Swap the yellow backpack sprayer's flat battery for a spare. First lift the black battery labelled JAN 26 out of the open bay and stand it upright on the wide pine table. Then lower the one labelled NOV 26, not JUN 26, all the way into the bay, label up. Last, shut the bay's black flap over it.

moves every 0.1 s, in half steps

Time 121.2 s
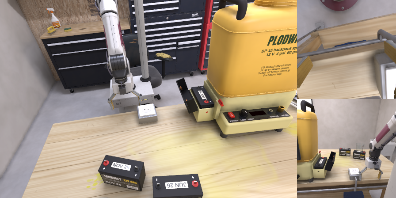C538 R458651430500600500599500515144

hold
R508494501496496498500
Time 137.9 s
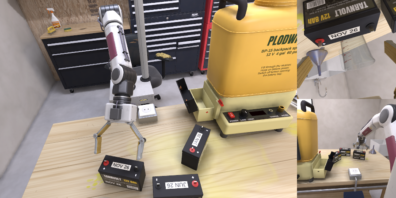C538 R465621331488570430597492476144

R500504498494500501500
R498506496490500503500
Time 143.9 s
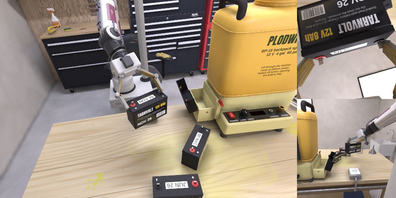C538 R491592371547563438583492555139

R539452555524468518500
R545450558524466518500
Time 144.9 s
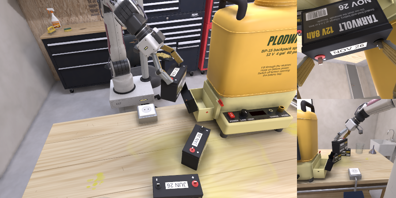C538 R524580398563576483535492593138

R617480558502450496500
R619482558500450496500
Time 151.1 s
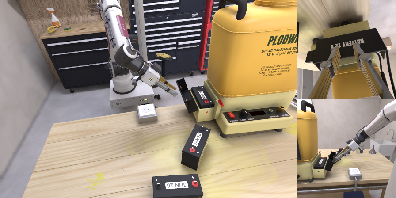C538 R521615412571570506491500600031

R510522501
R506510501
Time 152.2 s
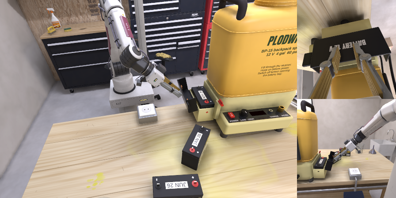C538 R527614412570571506491500600030

R557460505
R565464505
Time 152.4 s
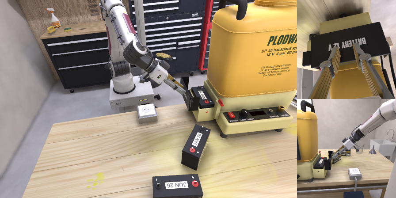C538 R531611412570571506492500600031

R571474506
R575484506
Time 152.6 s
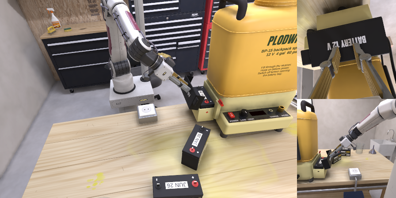C538 R537608413570571506491500600031

R577496506
R575504506
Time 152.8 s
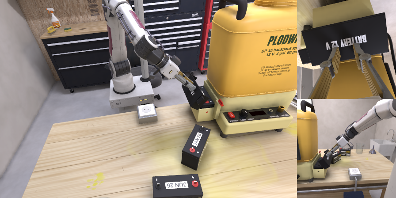C538 R541608413570571506491500600030

R569512506
R561516505
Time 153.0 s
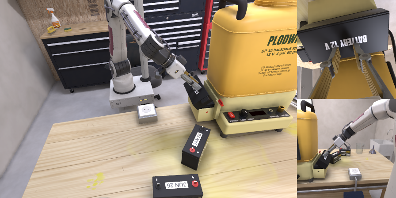C538 R547608414570571506491500600031

R549518504
R536518503
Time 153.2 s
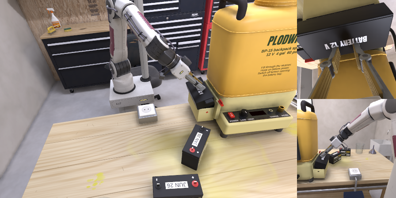C538 R553610414570571506491500600031

R526516504
R520514502
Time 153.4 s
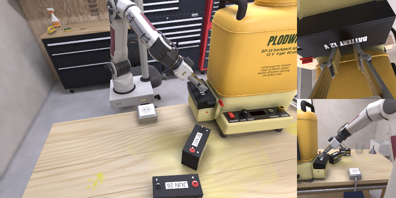C538 R556611415570571506491500600031

R512512501
hold
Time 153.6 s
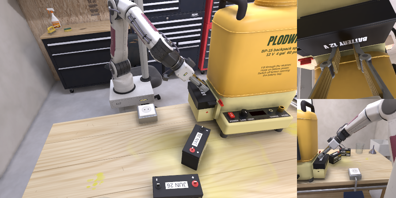C538 R557612415570571506491500600030

R502506500
hold
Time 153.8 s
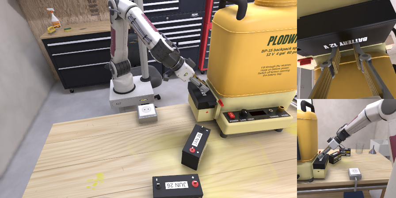C538 R557612415570571506491500600030

hold
R498496500
R492484499500500500517
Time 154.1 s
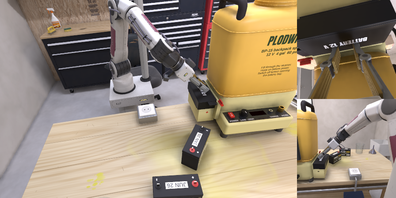C538 R557613415571571506491500600031

R474462498
R451442496500500500540
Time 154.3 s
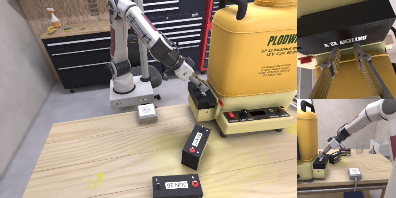C538 R556610415571571506491500600030

R425436494500500500540
R405438492500500500540
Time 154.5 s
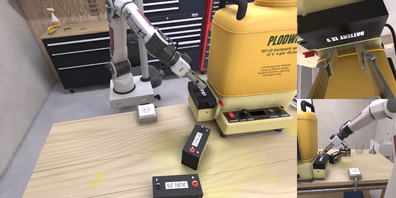C538 R551605414571570506491500600053

R395444491500500500540
R397450493500500500540
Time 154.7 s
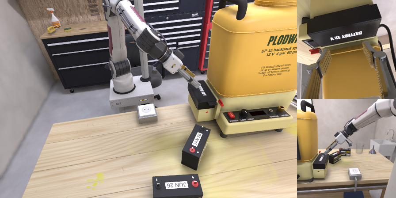C538 R544601414571570506492500600071

R417462493500500502540
R439472495500500502540
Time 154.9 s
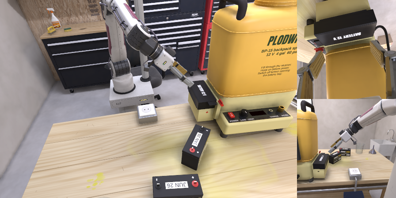C538 R534596413571570506492500600110

R466484497500498502534
hold
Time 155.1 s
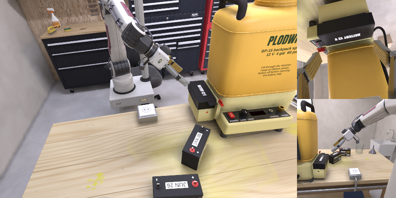C538 R531595412571571506492500600111

hold
R500500500500500500500
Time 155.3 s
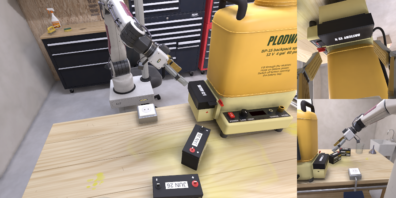C538 R530594412570571506491500600111

hold
hold
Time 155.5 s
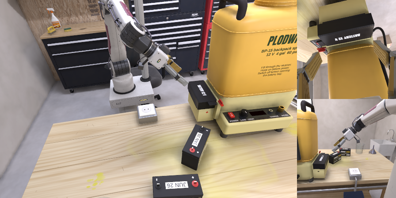C538 R530594412570571506491500600111

hold
hold
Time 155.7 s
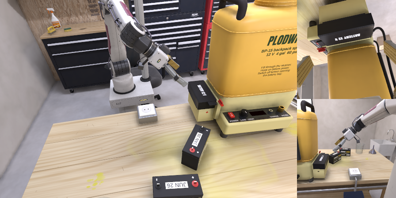C538 R530594412571571506491500600144

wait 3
R500502500
hold
